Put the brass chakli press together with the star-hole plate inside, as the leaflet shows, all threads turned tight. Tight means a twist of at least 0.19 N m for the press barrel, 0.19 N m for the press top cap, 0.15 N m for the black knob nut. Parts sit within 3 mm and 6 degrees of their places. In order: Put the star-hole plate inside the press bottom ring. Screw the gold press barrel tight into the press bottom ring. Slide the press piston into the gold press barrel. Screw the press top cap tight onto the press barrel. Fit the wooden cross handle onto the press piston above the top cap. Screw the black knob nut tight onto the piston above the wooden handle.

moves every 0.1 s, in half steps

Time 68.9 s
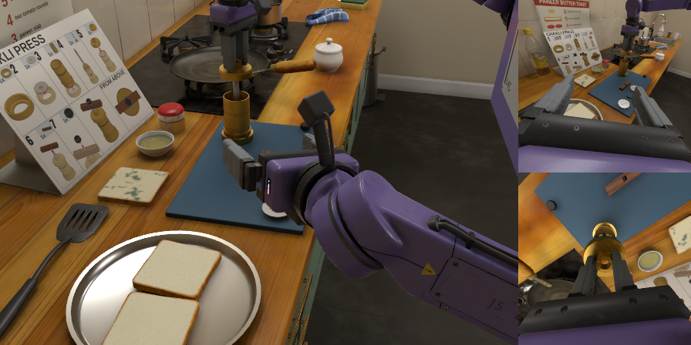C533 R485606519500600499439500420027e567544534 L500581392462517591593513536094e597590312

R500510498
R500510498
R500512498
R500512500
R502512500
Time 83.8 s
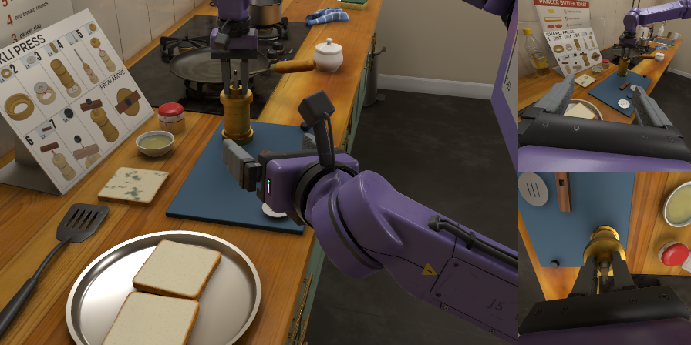C533 R484621519500600500400500504027e565550536 L500581392462517591593513536094e597589312

R502498500500508500500
R502500500500548500500
R502502500500592500500e499494496
R502502500500622500500
R502504500500632500500
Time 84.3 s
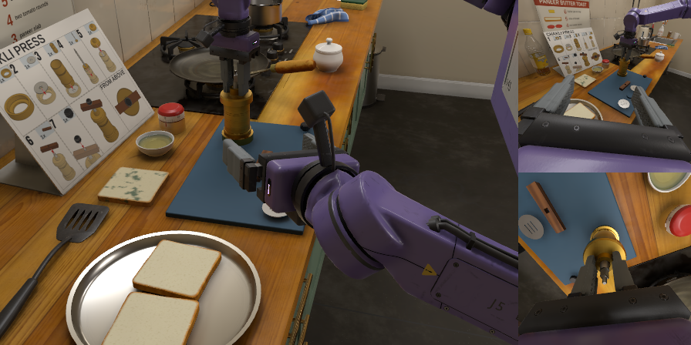C533 R484621519500600500417500556027e565549535 L500581392462517591593513536094e597589312

R502504500500634500500
R502504500500636500500
R502504500500636500500
R502504500500636498500
R502504500500634498500e498494491
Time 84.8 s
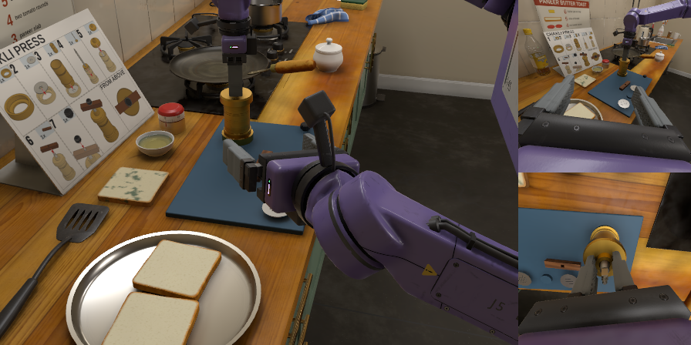C533 R484621519500600500508500600027e565549535 L500581392462517591593513536094e597589312

R502504500500634498500
R502504500500634500500
R502504500500636500500
R502504500500636500500
R502504498498636500500
